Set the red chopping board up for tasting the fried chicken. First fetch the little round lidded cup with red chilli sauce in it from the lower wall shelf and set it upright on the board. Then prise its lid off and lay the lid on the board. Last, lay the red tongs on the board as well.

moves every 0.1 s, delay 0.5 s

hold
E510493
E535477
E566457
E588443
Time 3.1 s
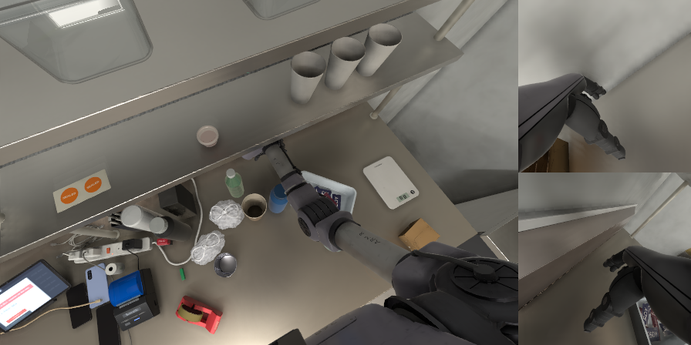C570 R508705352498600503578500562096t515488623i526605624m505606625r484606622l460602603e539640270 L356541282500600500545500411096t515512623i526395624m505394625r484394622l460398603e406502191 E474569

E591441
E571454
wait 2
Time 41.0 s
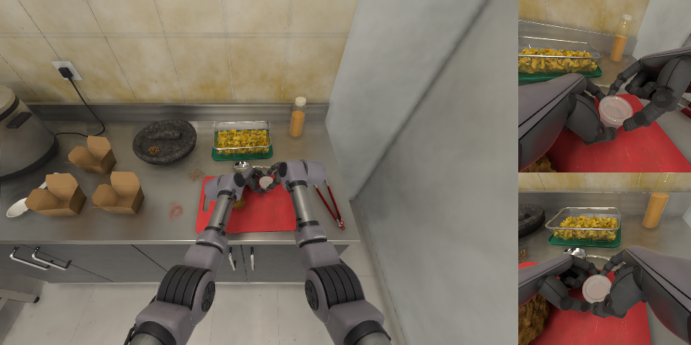C552 R509666369443582493510516598034t514512625i523577625m505545563r488542556l472539551e536622267 L504674370571571501501500400025t514483624i523430626m505455563r488457556l472460551e464621266 E500552

hold
R500500500
R501500498 Lt500494500i499506499
R505502491 Lt500498500i500502500
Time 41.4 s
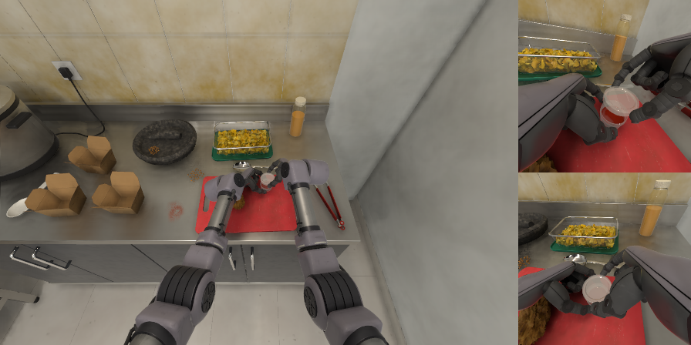C552 R510662369443582498510510599034t514512625i523577625m505545563r488542556l472539551e536624264 L504674370571571500501500400026t515484624i523430626m505455563r488457556l472460551e464621266 E500552

R511506483 Lt500501500i500499500
R515509476501500500500
R516510473 Lt500501500i500499500
R514513476 Lt500501500
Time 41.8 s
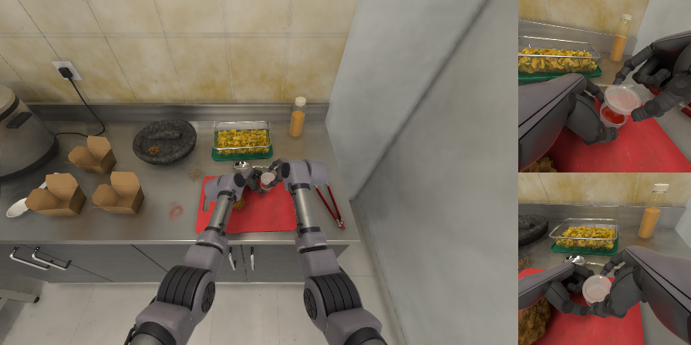C552 R510661369443582499510509599034t514512625i523577625m505545563r488542556l472539551e536625264 L504674370571571500501500400026t515484624i523430626m505455564r488457556l472460552e464621266 E500552

R511517483 Lt500503500i500497500
R507520490 Lt500507500i501492500m500501503r500501503l500501502
R503519495 Lt499511500i501489500m500501505r500502506l500501504
R501516498t504518498r500501500l500501500 Lt499513500i501488500m500500506r500502507l501502505
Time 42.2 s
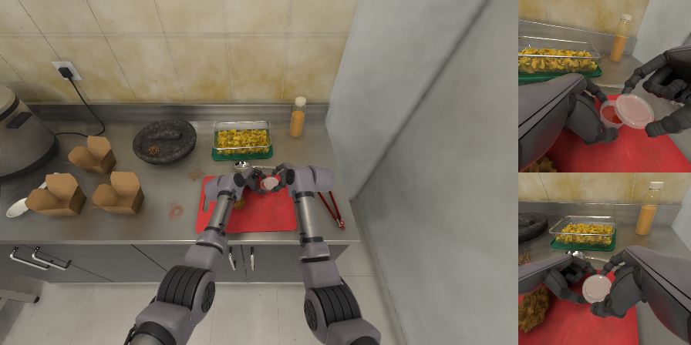C552 R515663361443582500510507599034t514512625i523577625m505545563r488542556l472539551e537635255 L504674370571571500501500400028t515485624i523428626m505455564r488457556l472460552e464621266 E500552

R501513499 Lt499511499m500500506l500501504
R501507499 Lt499508499m500501505r500501503l500501504
Lt500501500r500501502
R500502499 Lt500497501m500500502
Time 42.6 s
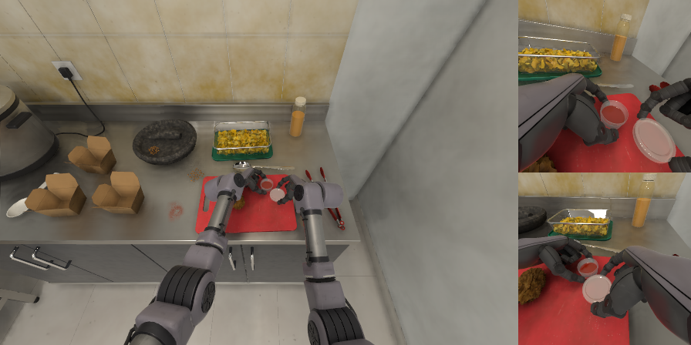C552 R519671355443582499510508599034t514512625i523577625m505545563r488542556l472539551e539639250 L504674370571571500501500400035t516490624i523422626m505456565r488458558l472461553e464621266 E500552

Lt501494501r500500501
hold
R500500500500500500500 Lt500496500
hold
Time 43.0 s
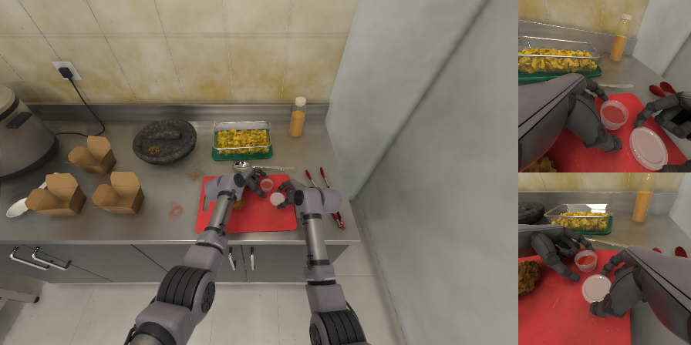C552 R520675355443582500510507599034t516512625i523577625m505545563r488543556l472540551e540640249 L504674370571571501501500400052t514502624i524413626m505457573r489460565l473462559e464621266 E500552

hold
hold
Rt501513499i499488498 L494492500
Rt500504500i499496500 L487483500
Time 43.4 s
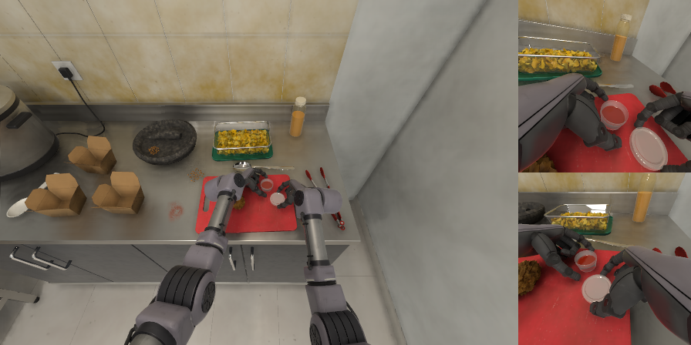C552 R520675355443582500510507599034t516512625i523577625m505545563r488543556l472540551e540640249 L504674370571571500501500400047t515497625i524413626m505456574r489460566l473462559e464621266 E500552

Rt500499500i500501500 L480478499
L477477496500499500500t500499500
Ri500501500 L474477493500497501500
R501499499t500499500 L472480490499495501500
R507489499t500497500i500503500 L469483486499493501500
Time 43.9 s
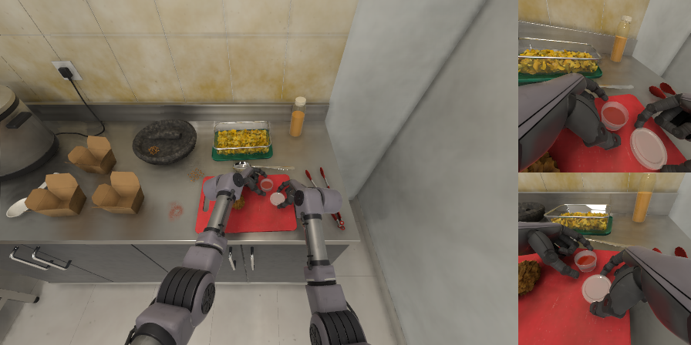C552 R520675355443582500510507599035t516511625i523578626m505545563r488543556l472540551e540640249 L501671370571571501501500400046t515496624i524413626m505456574r489460566l473462559e463623265 E500552

R514478500t500493500i501509500m500499504r500499503l500499503 L467486483499492501500
R524469498500502499500t500493500i501510500m500500506r500498506l501498505 L466488481499491502500
R531467495499505499500t500496500i501506500m500500506r500497507l501498506 L467490481499490502500
R540474489499510498500m500500506r500498506 L466490480499490502500
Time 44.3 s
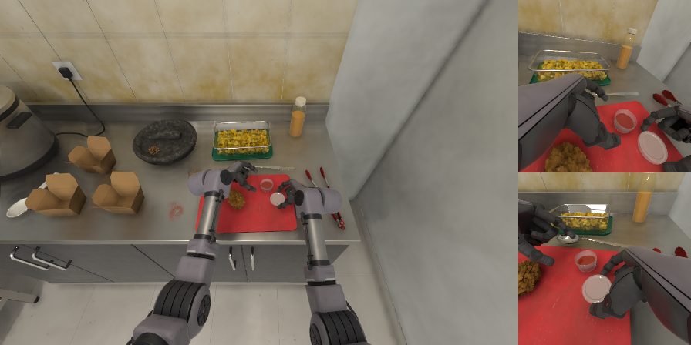C552 R520674354443582500510507599038t516509625i523580626m505545563r488543556l472540551e540640249 L490661367570572504506500400045t515495624i524413626m505456574r489460566l473462559e460631259 E500552

R546484484499514498500t500501500m500499505l500499503 L466490480499490502500
R550491480499516497500r500500502 L465490480499490502500
R550492481499517497500m500500502 L466490480499490502500
R550492481499517497500r500500501l500500501 L466489481499490502500
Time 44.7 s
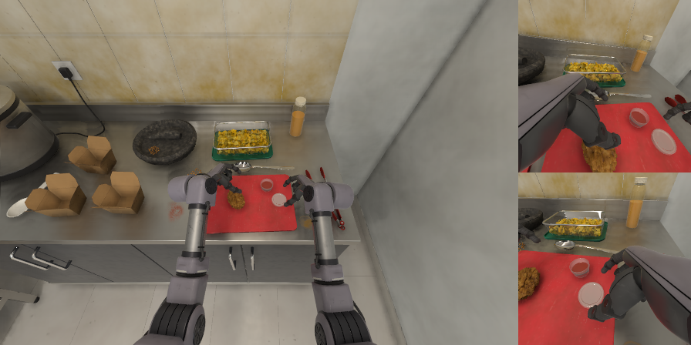C552 R529663354443582502513507599049t515502625i524589626m505544569r489541562l473538556e544641250 L476656360567574512519499402045t515495624i524413626m505456574r489460566l473462559e457639250 E500552

R550492481499518496500 L465489481499489503500
R549493481499517496500 L466490481498490503500
R549493481499517497500 L466490481498490502500
R549493481499518497500 L466490481499490502500
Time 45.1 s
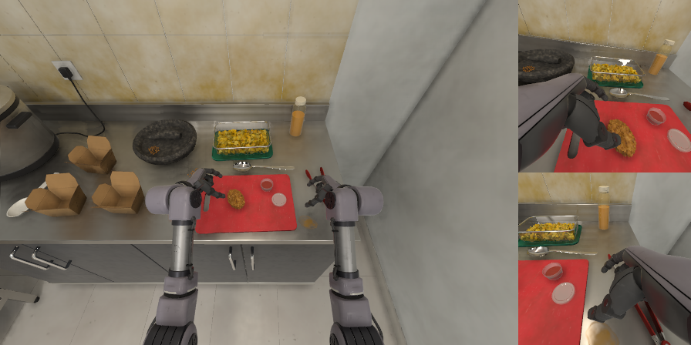C552 R549658347448585513535507593048t515503625i524589626m505543574r489540565l473537559e553646243 L461652351562576521534499406045t515495624i524413626m505456574r489460566l473462559e452645243 E500552

R550493481499518496500 L466490480499490502500
R550493481499518496500 L466490481499490502500
R549493482499517496500 L468490482499490502500
R549492482499517496500 L468490482499490503500
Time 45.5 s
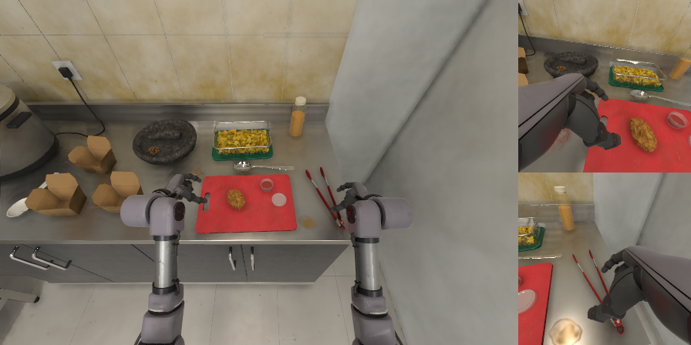C552 R571654339457587524558506581048t515503625i524589626m505544574r489540566l473537559e565649236 L446647343555578529548498412045t515495624i524413626m505456574r489460566l473462559e445649237 E500552

R547493482499517497500 L470491483499491503500
R541494485499515497500 L474492485499492502500
R534495488499512497500 L478493488499493501500
R519497493500507498500 L487496493
